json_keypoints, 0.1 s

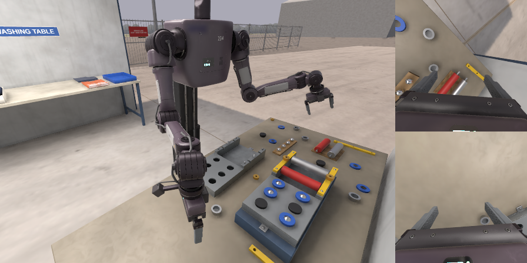R 489 -393 122, 0 0 -100, -93 38 0, 110. L 430 621 206, 25 35 -90, 69 59 42, 110. Base. Camera 778 -598 619, -69 54 -48, 62 78 0
{"right": {"points": [489.5, -393.0, 241.7, 549.7, -417.4, 121.6, 429.2, -368.4, 121.8]}, "left": {"points": [399.4, 578.7, 314.4, 474.7, 658.8, 233.5, 385.0, 582.3, 178.7]}, "base": [0.0, 0.0, 0.000]}

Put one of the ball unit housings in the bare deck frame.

{"right": {"points": [489.2, -393.1, 241.6, 549.3, -417.4, 121.5, 428.9, -368.5, 121.7]}, "left": {"points": [406.2, 581.2, 292.1, 471.9, 654.9, 197.8, 380.0, 571.8, 158.5]}}
